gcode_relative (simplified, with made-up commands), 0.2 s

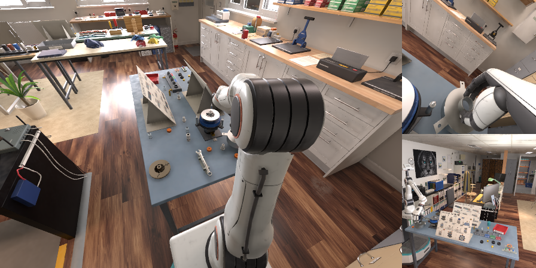R 503 -300 98, 0 0 -100, 2 -100 0, 37, tips 21 36 176, 34 94 178, 9 96 178, -14 58 81, -31 58 73. Base. Head -22 45. Camera 17 125 689, 66 -27 -71, -37 -93 0

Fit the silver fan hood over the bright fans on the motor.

G91 G1 X4.0 Y1.9 Z47.4 A-0.1 B-0.1 C0.8 S22.4
M100 (thumb) 0.0 3.0 -1.0
M100 (index) -0.9 -2.0 -1.0
M100 (middle) -0.2 -1.0 -1.0
M100 (ring) 0.6 1.3 -0.3
M100 (little) -0.5 0.9 -0.6
